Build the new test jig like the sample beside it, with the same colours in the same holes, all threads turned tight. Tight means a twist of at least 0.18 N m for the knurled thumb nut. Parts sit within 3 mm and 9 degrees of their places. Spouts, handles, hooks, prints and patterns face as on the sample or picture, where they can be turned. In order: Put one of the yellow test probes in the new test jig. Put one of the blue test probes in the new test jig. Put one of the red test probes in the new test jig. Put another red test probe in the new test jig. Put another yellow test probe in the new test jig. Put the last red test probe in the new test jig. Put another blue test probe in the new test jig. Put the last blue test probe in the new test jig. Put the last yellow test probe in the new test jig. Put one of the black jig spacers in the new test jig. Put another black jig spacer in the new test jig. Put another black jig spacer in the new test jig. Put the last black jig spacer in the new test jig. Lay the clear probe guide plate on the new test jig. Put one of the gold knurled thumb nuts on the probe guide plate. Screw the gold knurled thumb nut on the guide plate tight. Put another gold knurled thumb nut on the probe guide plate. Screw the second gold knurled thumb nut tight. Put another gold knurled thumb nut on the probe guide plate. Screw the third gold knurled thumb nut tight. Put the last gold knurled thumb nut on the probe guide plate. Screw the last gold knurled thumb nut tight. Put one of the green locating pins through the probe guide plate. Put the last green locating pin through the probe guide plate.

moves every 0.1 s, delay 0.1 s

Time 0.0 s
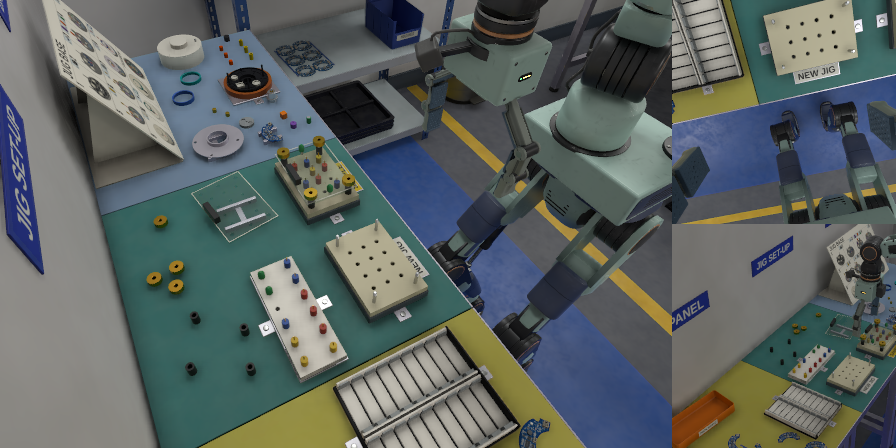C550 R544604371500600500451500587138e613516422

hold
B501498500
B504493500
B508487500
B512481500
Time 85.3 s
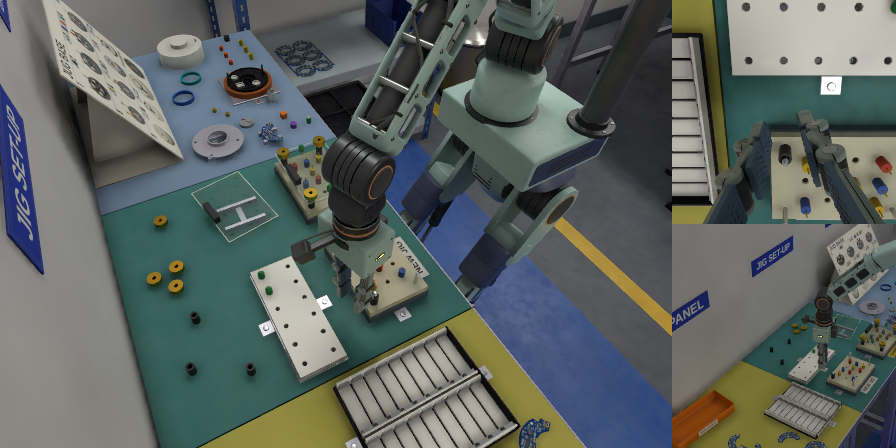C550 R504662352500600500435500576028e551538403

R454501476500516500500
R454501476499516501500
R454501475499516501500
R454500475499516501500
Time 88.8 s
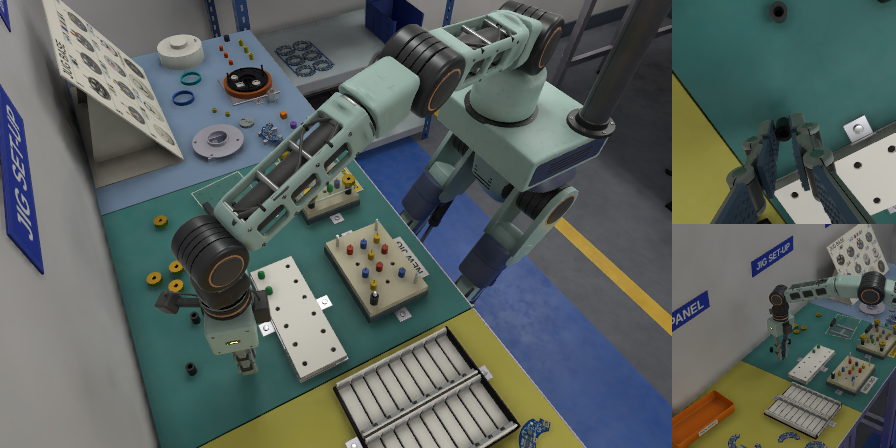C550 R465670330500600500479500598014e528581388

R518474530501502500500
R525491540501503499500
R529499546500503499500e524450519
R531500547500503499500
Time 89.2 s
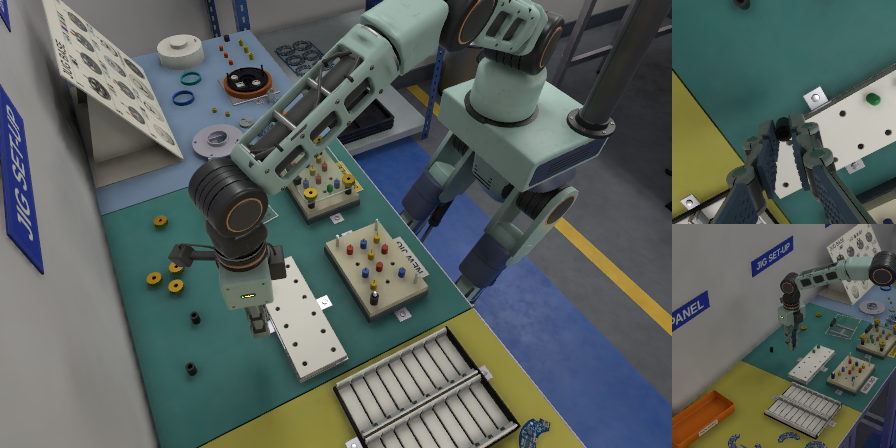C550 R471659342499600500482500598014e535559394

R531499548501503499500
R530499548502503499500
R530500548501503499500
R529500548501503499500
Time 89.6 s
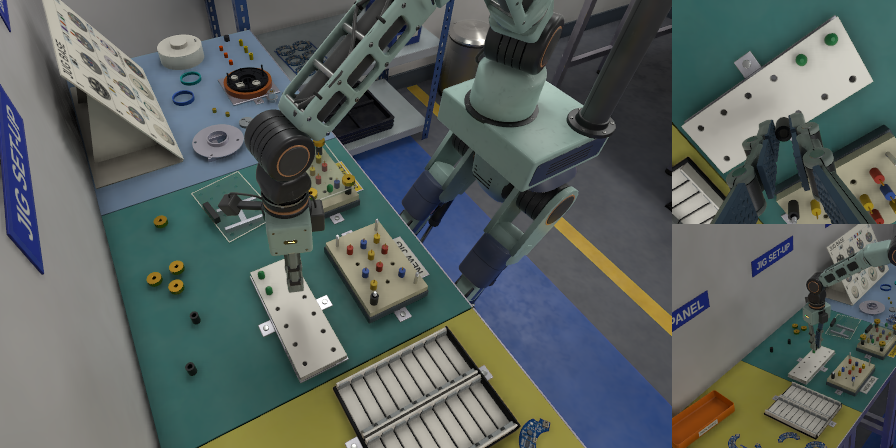C550 R484659362500600499486501599014e545541404

R529500549501503499500
R528499546501503499500
R523499537
R517500527501501500500
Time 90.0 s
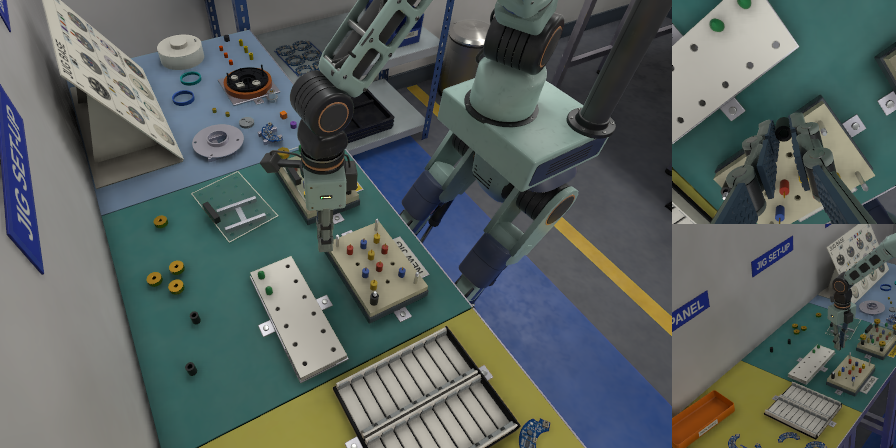C550 R496659383500600499491501600014e553530416

R509501514501501500500
R503501505
hold
hold
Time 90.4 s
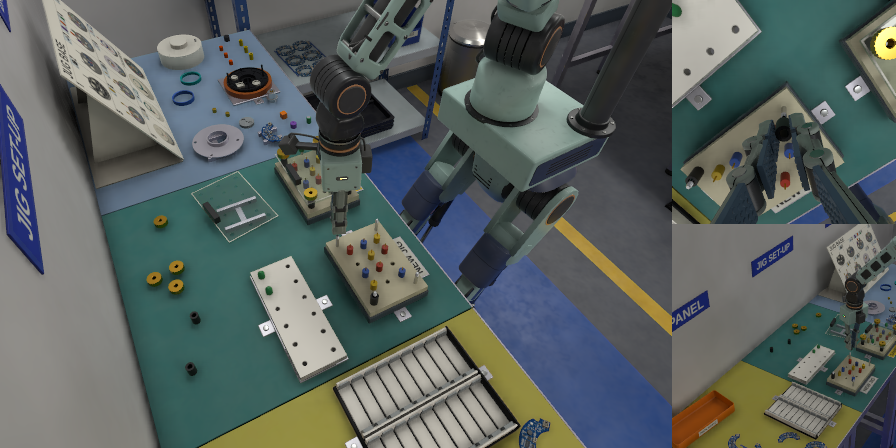C550 R501659390500600500492500600014e555526420

hold
R500506499
R499512499
R499514500
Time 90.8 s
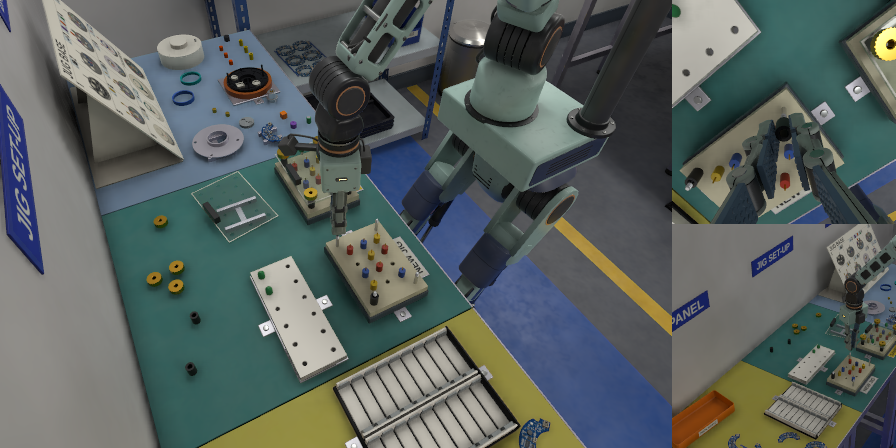C550 R501660390500600500492500600014e555527419

R500513500
R500513500
R500515500
R500516500
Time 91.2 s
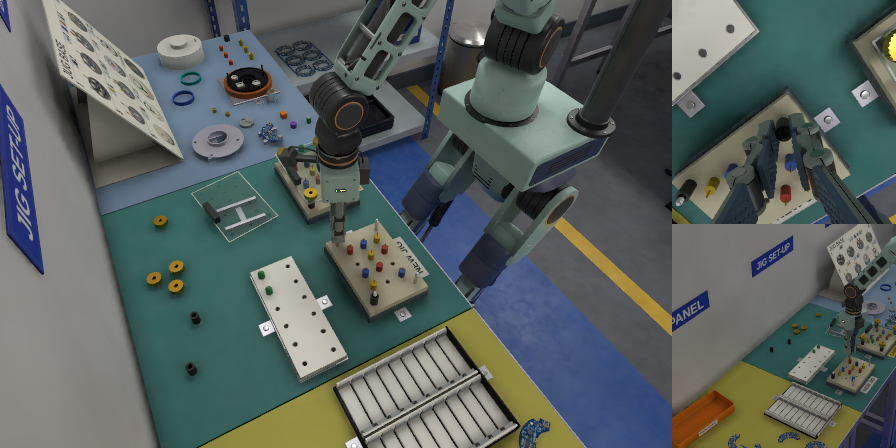C550 R500666390500600500492500600014e552529417

R500514500
R500508500
R500502500
hold
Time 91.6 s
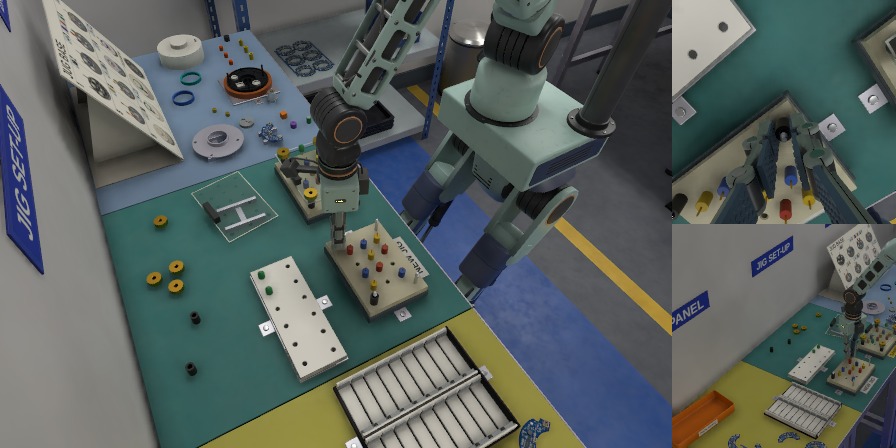C550 R500671390500600500492500600014e549532414

hold
R500501500500500500510
R500501500500500500506
hold
hold
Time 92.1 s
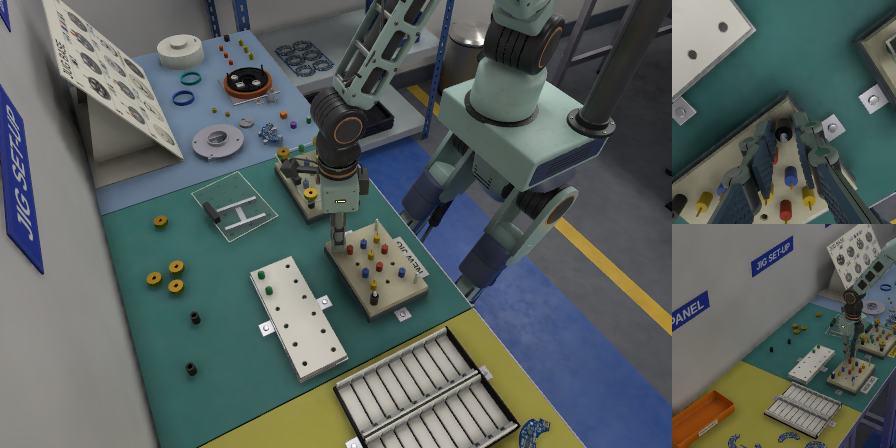C550 R500671390500600500492500600020e549532414

R500494500
R500483500
R493477496500500500508
R479478489500500501500
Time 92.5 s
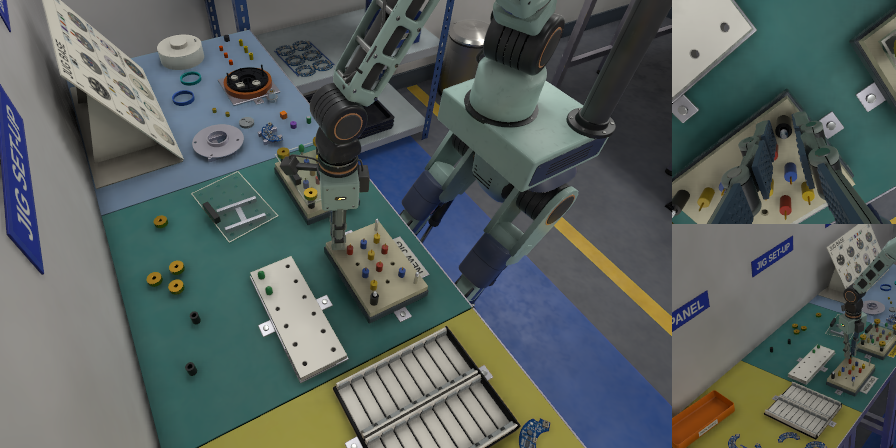C550 R500668390500600500492500600020e550530416

R466486481
R459495476500500501500
R456500475500500502500
R453501475500500503500
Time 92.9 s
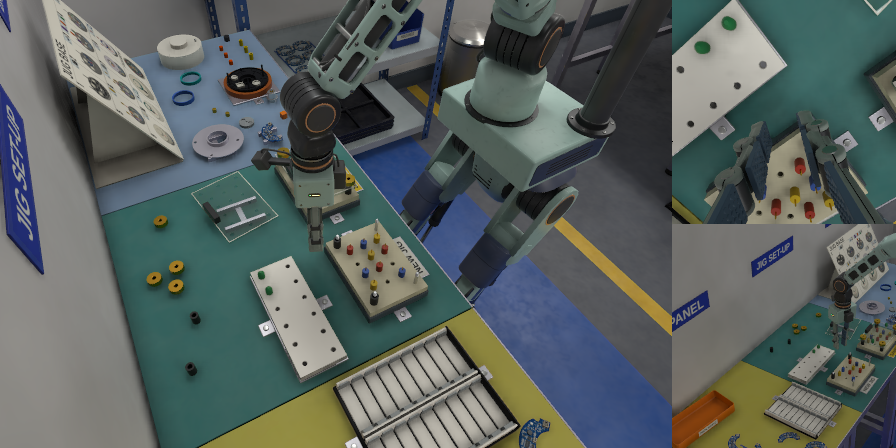C550 R488661383499600500492500600028e547533413

R453501475500500503500
R454501474499500503500
R454500475499500503500
R454500475499500503500
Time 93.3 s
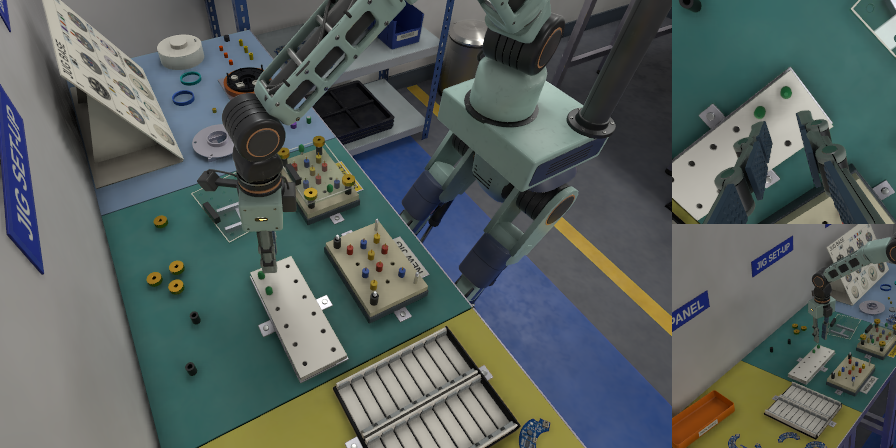C550 R468662372496600500492499600028e537545406

R453501474499500503500
R453501474499500503500
R456505476499500503500
R461514480499500503500
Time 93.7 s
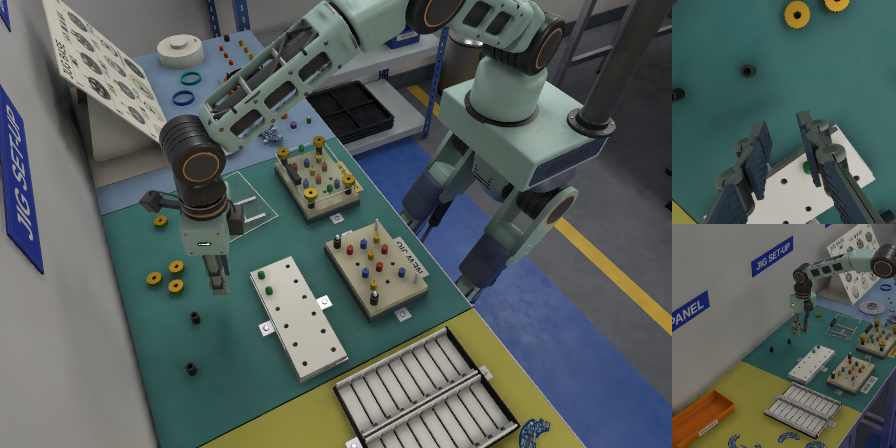C550 R448662361493600500492499600028e525562401

R472522485
R486525493499500502500
R497519497
R500508499
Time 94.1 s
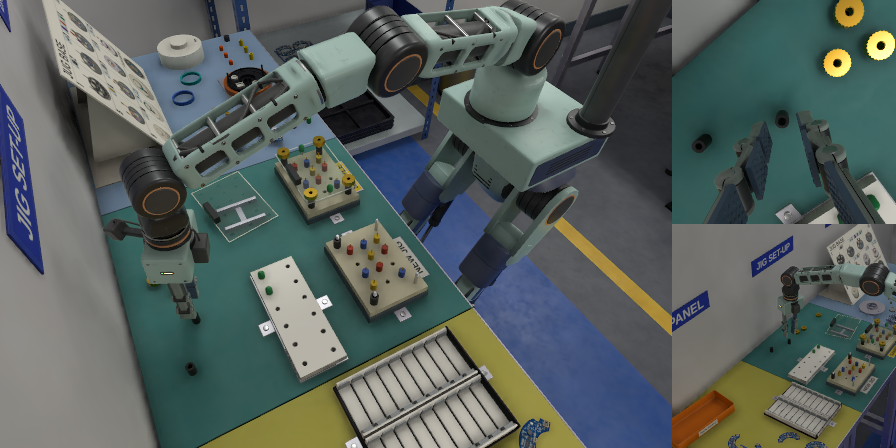C550 R437670354491600500492499600028e517582399

hold
R499500500
hold
R500500500
hold
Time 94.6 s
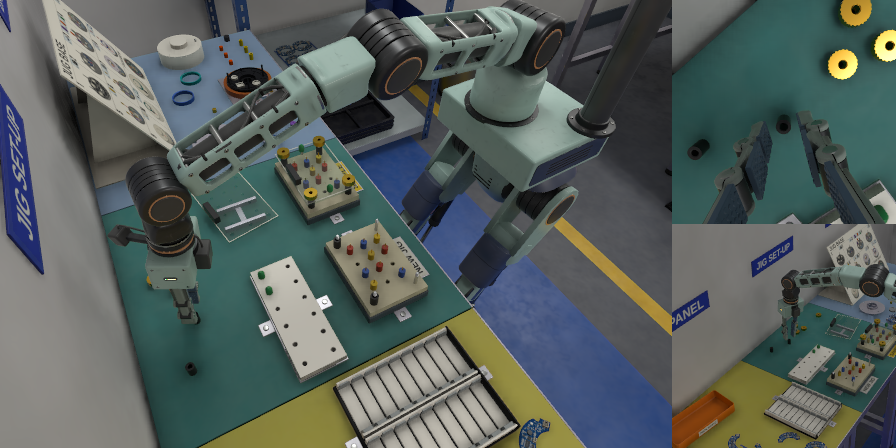C550 R437672354490599499492500600028e517582399

hold
R500506499
R501513499
R501516499
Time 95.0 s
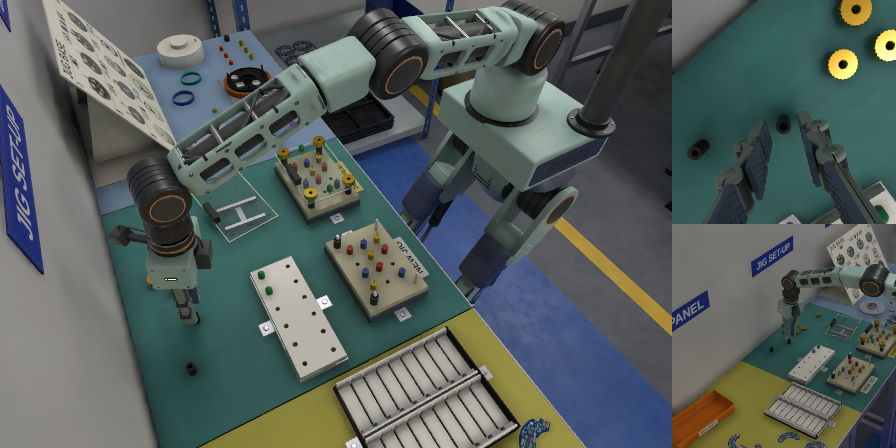C550 R437673354490599499492500600028e517583399

R501514500
R500508500
hold
hold
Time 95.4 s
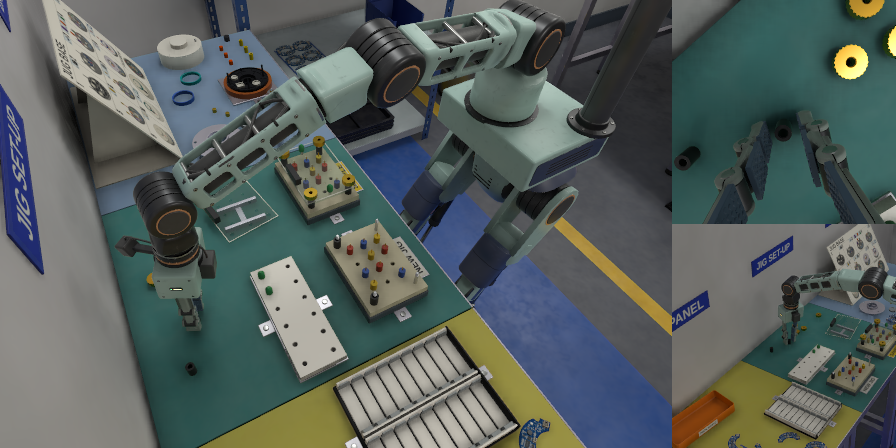C550 R437679354490599499492500600028e517585398

R500499500500500500472
hold
hold
hold
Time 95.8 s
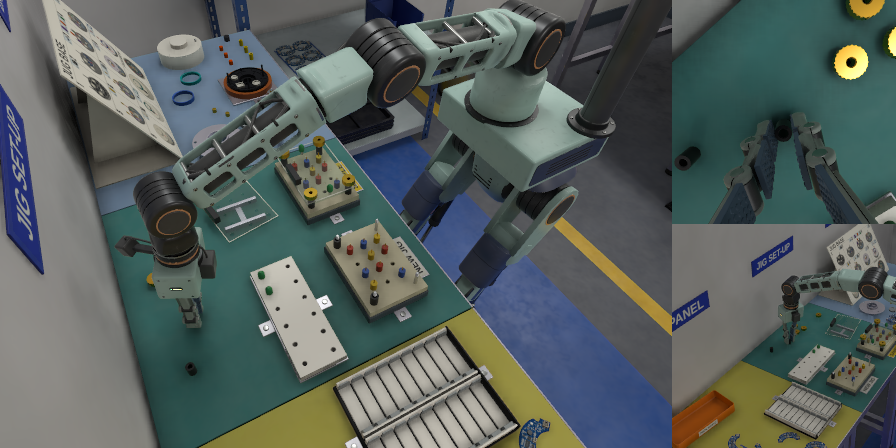C550 R437679354490599499492500600014e517585398

hold
hold
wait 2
R500497500
R500491500
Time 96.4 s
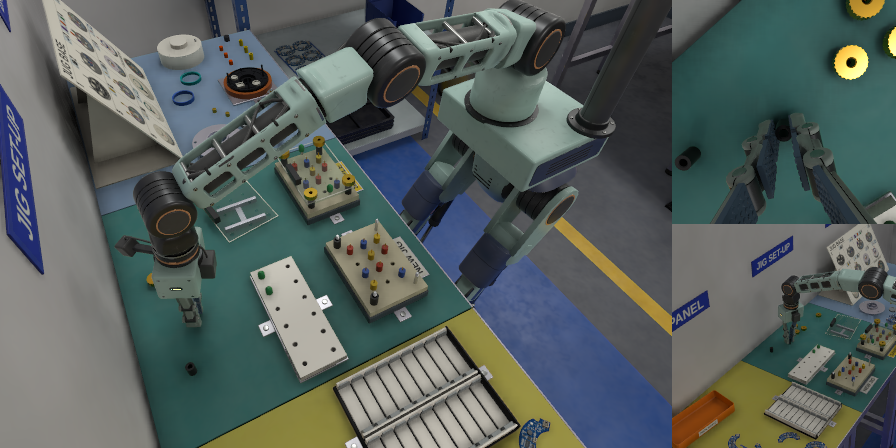C550 R437679354490599499492500600014e517585398

R500479500
R501467501
R509461505500497500500
R518461509500494500500
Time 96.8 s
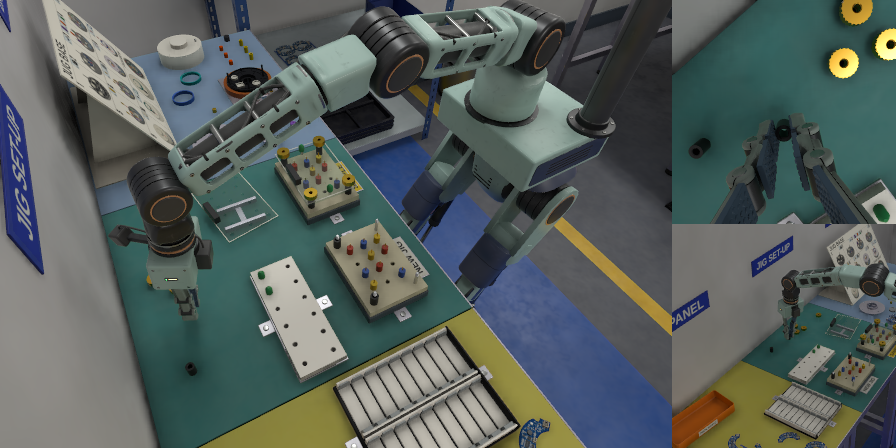C550 R437670354489599499492500600014e518580399

R531475516500490500500e526446505
R541491522501487499500e529448508
R547499526501486499500
R549499527501485499500
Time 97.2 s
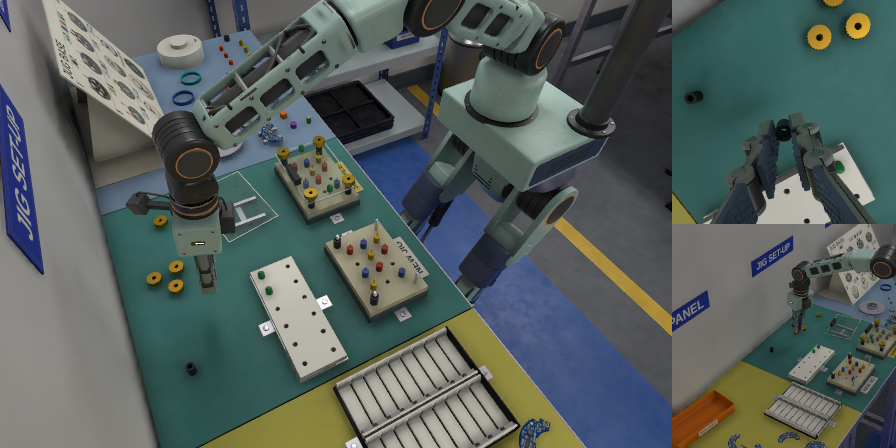C550 R449659361489599497479500598014e528558402

R551500527501485499500
R551500527501485499500
R551500528501484499500
R550500527501484499500
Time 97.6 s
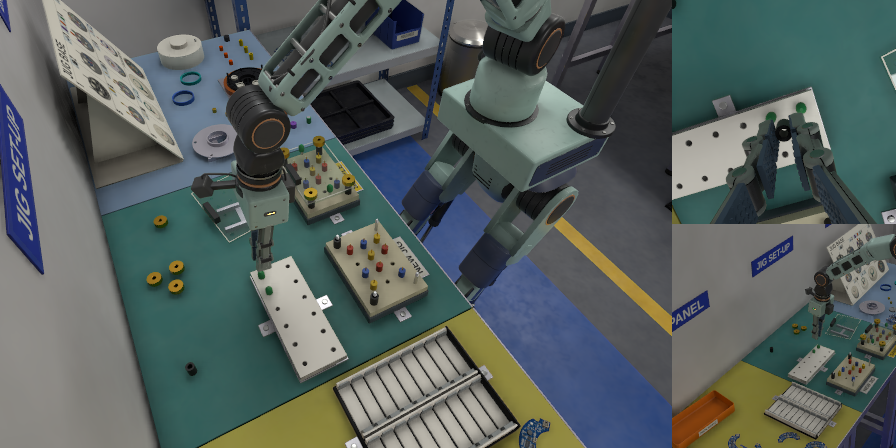C550 R470659372489599495457500590014e540539411

R549500527501485499500
R549500527501485498500
R550500528501485498500
R549499528500485499500
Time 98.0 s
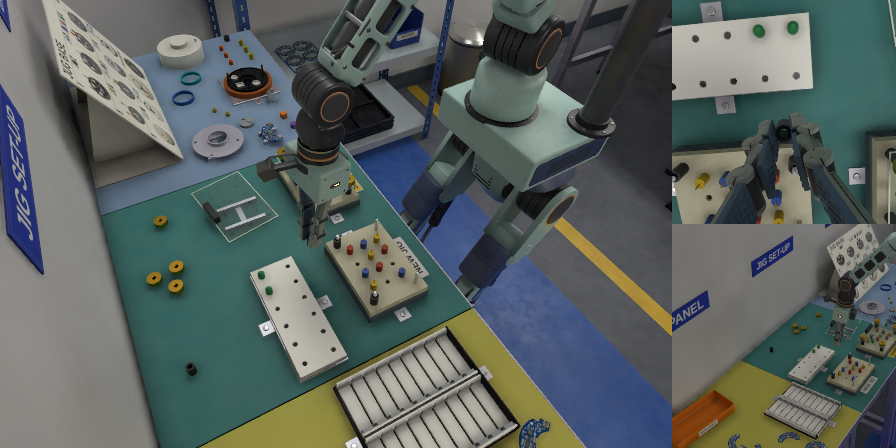C550 R491659384491599493437500578014e550528422

R548499527500485499500
R547500526501485499500
R539500521501488499500
R530500516501491499500
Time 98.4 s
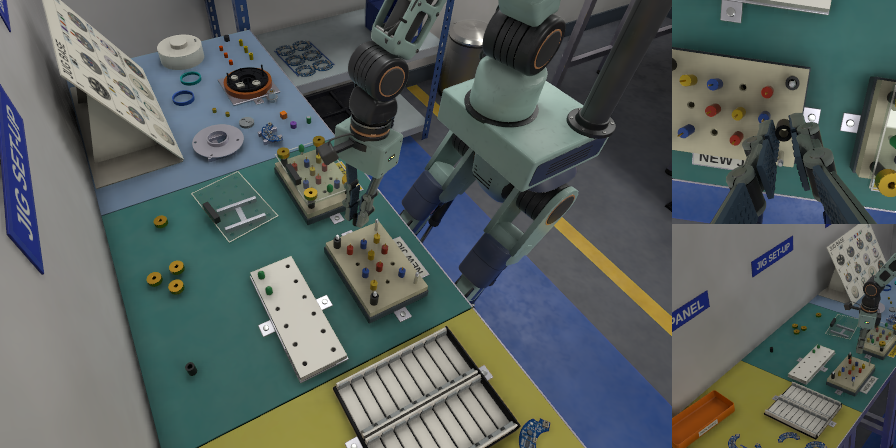C550 R512659396493599491421500562014e561520433

R516500509500495499500
R505501503
hold
hold
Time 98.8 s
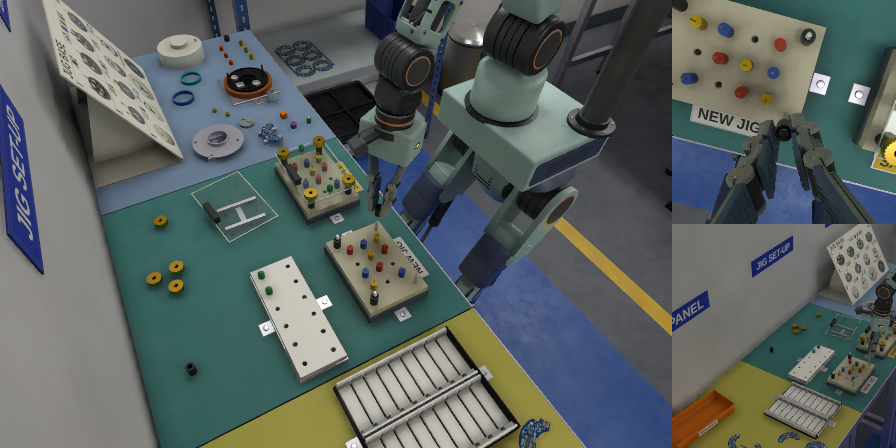C550 R520659401494599491416500555014e566518438

hold
R500506500
R499513501
R499515501
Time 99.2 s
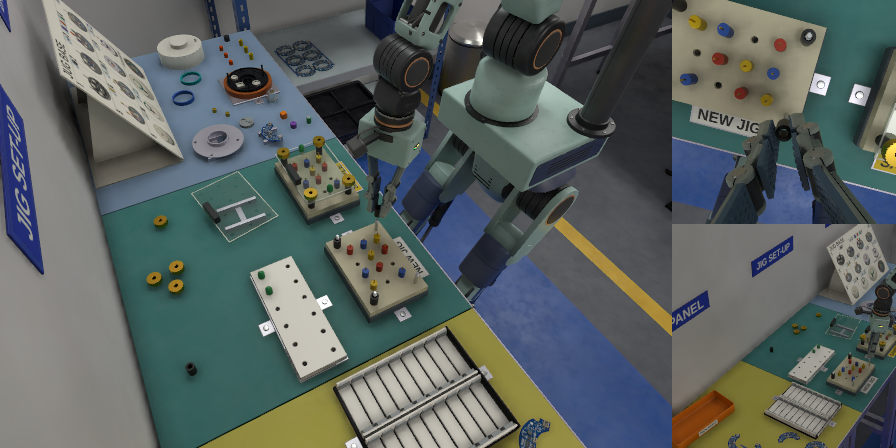C550 R520660401495599491416500555014e565518437

R500512500
R500513500
R499515500
R500516500
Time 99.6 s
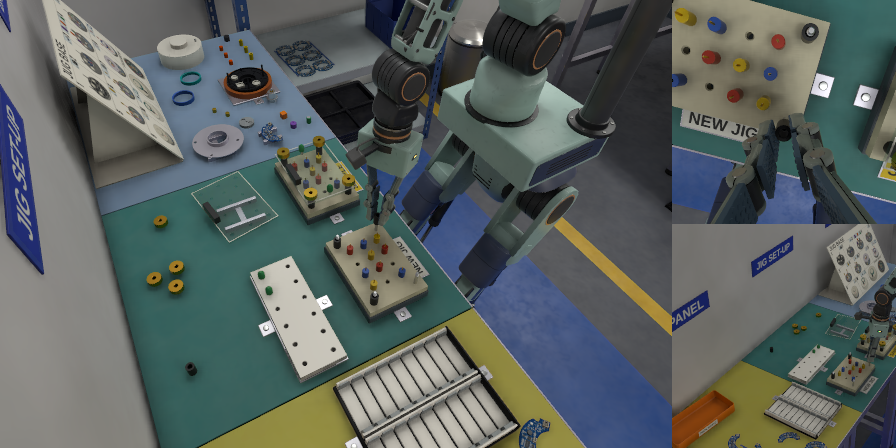C550 R520666401494599491416500555014e560521433

R500514500
R500508500
hold
hold
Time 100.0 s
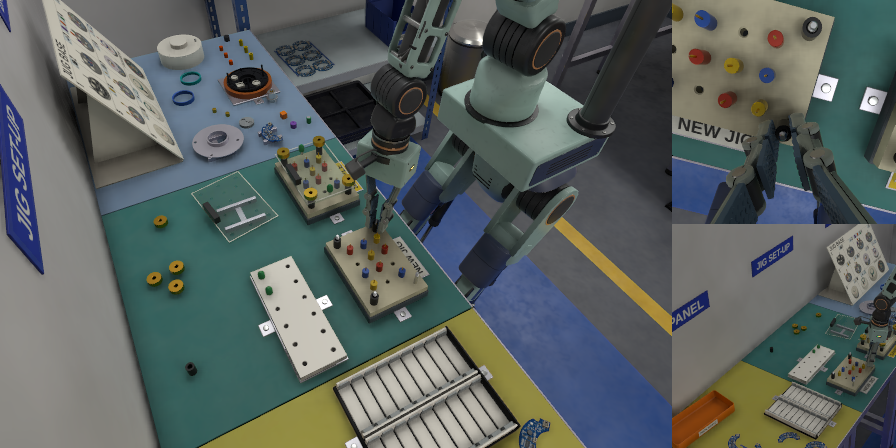C550 R520671401494599491416500555014e555523430

R500502500500500500510
R500502500500500500506
hold
hold
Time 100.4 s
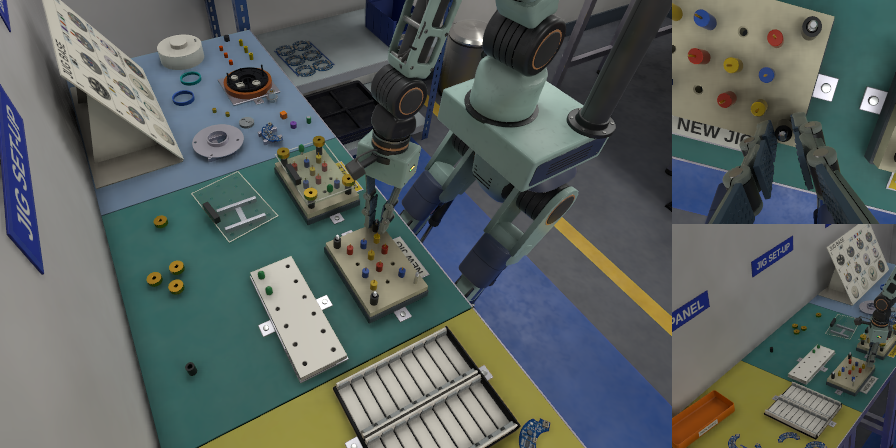C550 R520672401494599491416500555022e555523430

R500493500
R500482500
R494476494500500500508
R483478485500500501500
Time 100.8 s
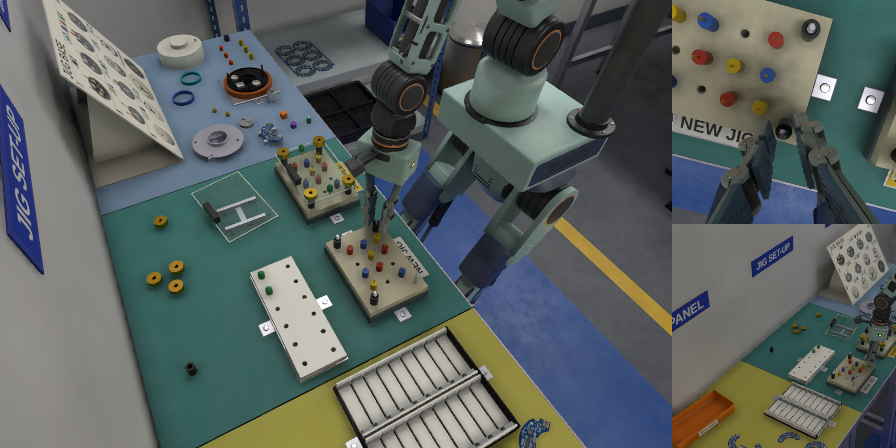C550 R520668401494599491416500555020e558522432

R471486476499500501500
R464494470
R460499466498500501500
R460501465
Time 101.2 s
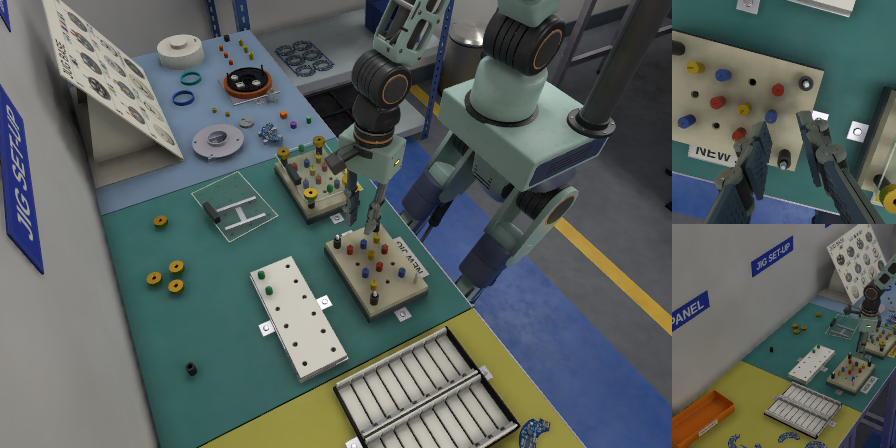C550 R509661392493599490416500555028e557522430

R461501466497500502500
R460500466
R460500467497500502500
R460500466
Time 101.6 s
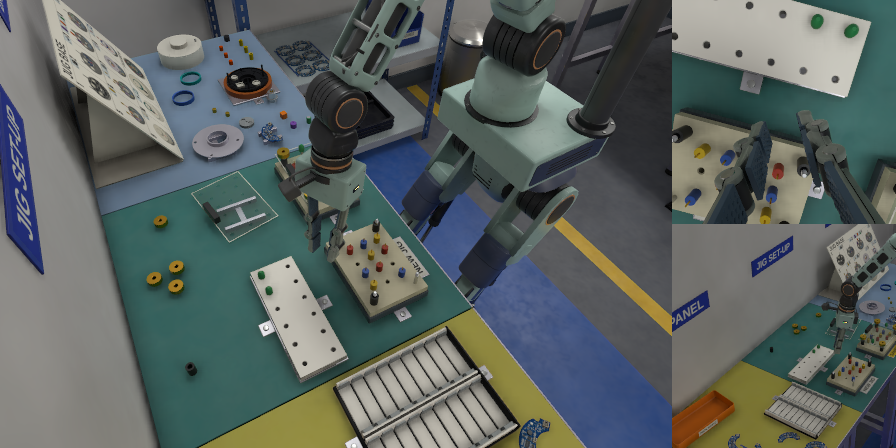C550 R492662377492599487416500555028e547530422

R460501466498500502500e481522480
R460500466497500502500e481523481
R460500466497500502500
R459500467497500502500
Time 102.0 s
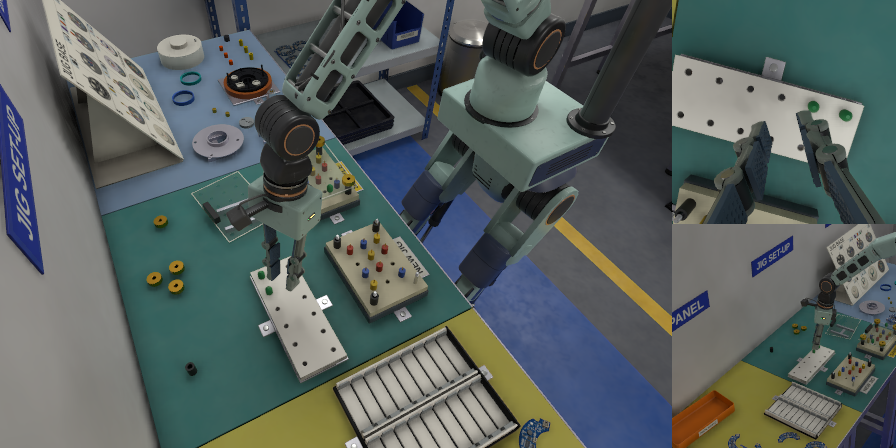C550 R475662361491598485416500554028e538539414

R460501466497500502500
R460500466497500502500
R459500466498500502500
R458500466498500503500
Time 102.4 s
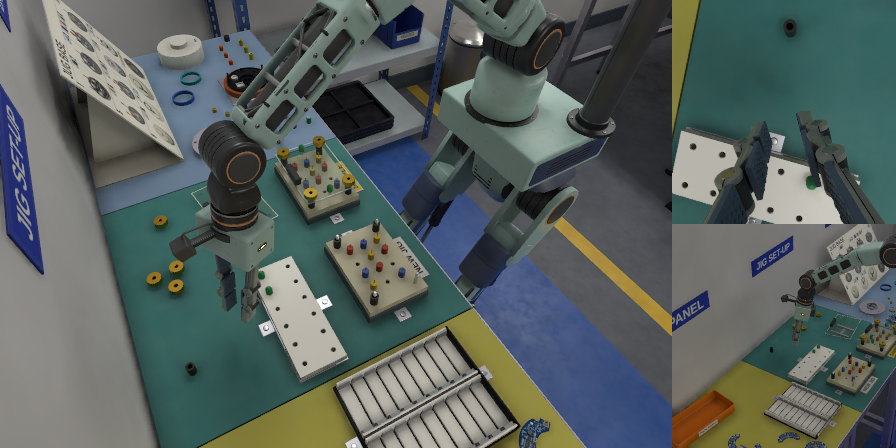C550 R458662347489598482416501554028e528553407

R462506468497500503500
R467515473
R476522481
R489524491
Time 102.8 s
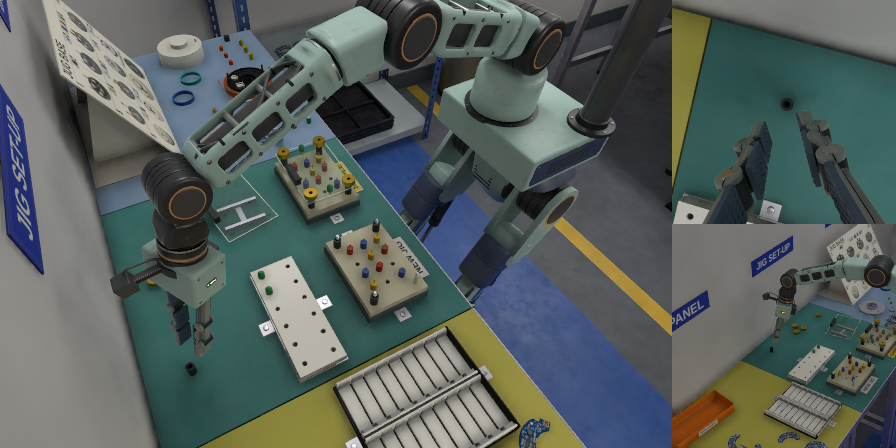C550 R442665333487597480416500554028e519576400

R497518497
R500508499
R500502499
hold
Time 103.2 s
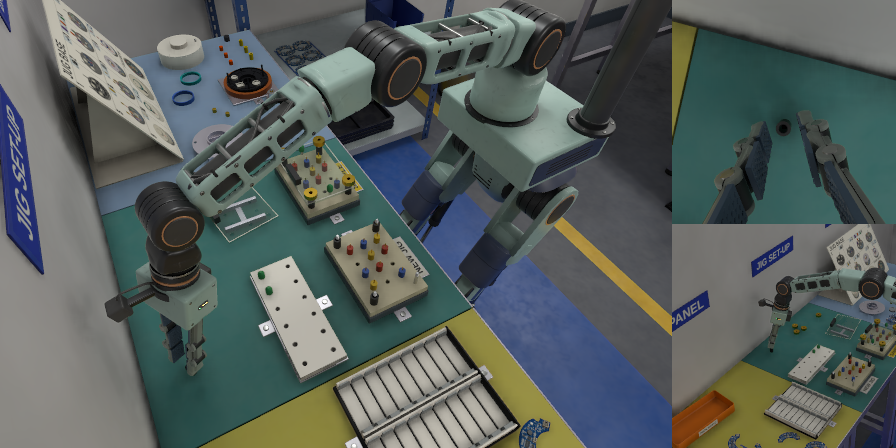C550 R439673331486597479416500554028e517585398

R500500500499500500500
hold
hold
R500506499
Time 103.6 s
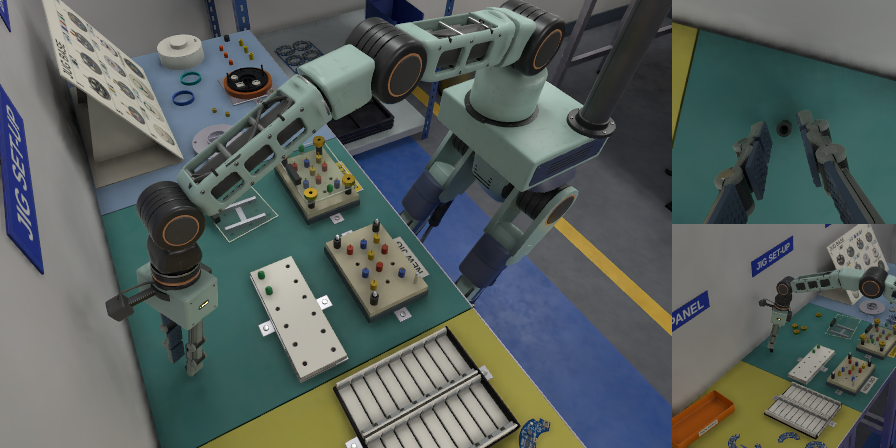C550 R439672331486597478416500554028e517584399

R501513499
R501516500
R501513500
R500508500
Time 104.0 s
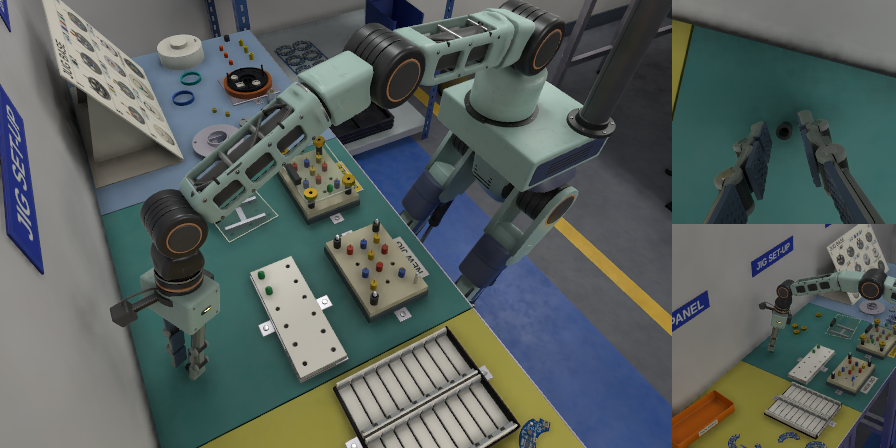C550 R440677331486597478416500554028e516586398

hold
R500500500
R500500500500500500472
R500500500
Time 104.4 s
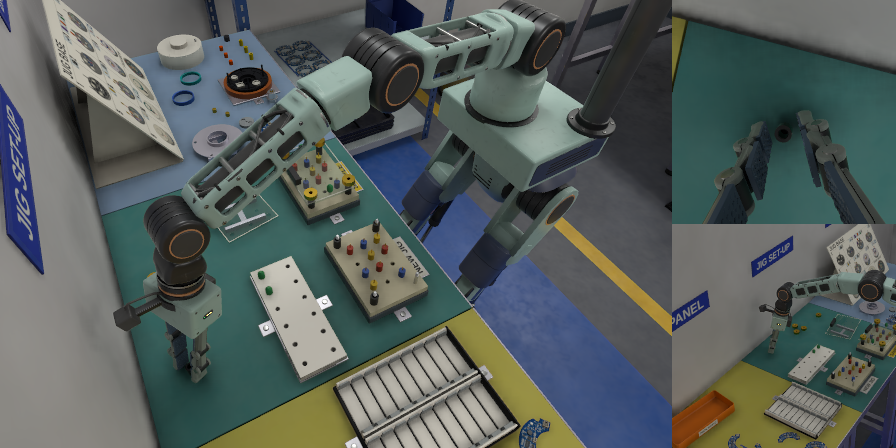C550 R440679331486597478416500554028e516588398

hold
hold
hold
hold
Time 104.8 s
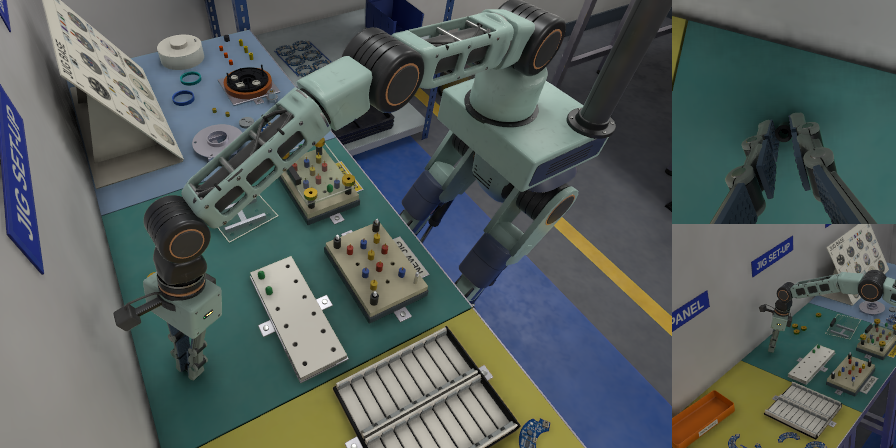C550 R440679331486597478416500554014e516588398

hold
hold
R500496500
R500491500
R500480500
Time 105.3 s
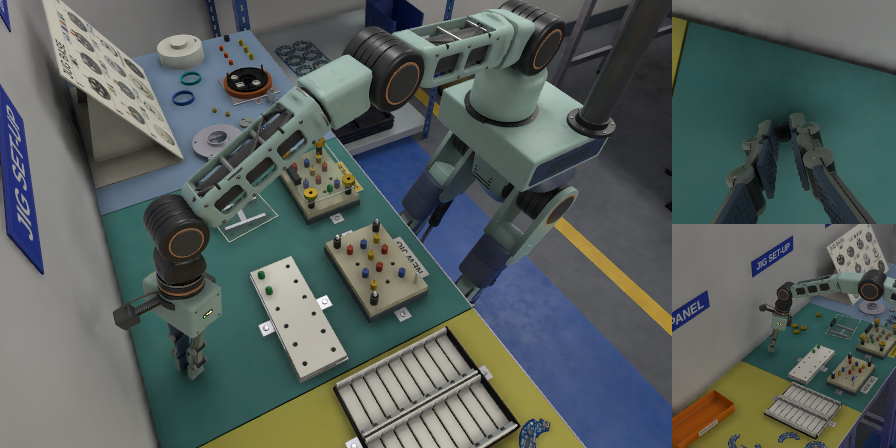C550 R440678331486597478416500554014e516587398

R501469501
R509461503500498500500
R519461507500495500500
R533475512501491500500
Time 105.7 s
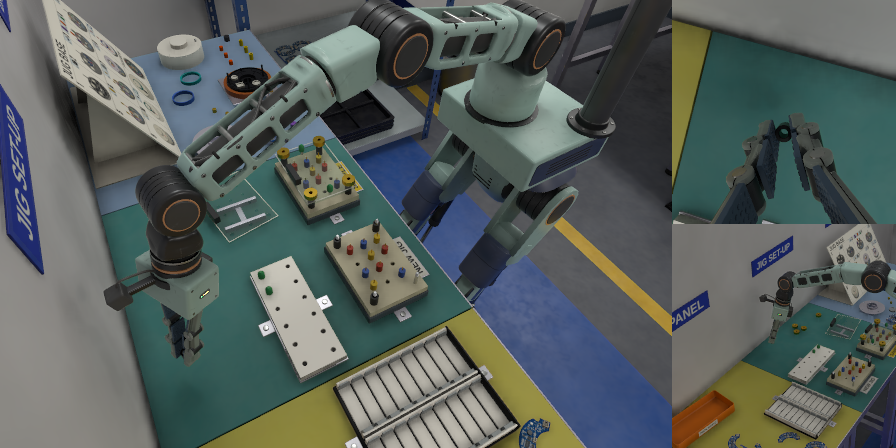C550 R442664332486596477415500552014e518578399

R545491518501488500500
R551499519500486499500
R552499520500486499500
R551500520501486499500
